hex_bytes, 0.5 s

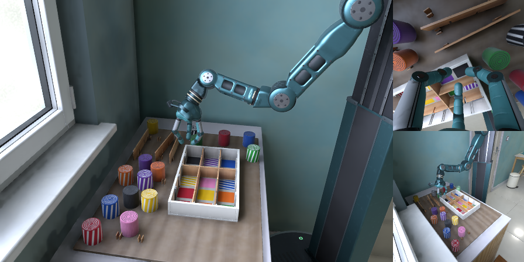R -15 602 1083, -3 100 -2, 90 3 44, 32, tips 0 -24 152, 21 12 152, -21 12 152. Base. Camera 707, 1 46 89, 100 -3 0

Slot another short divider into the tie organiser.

A5C78A87580981BC7DC79800800800800800800800800800800800800
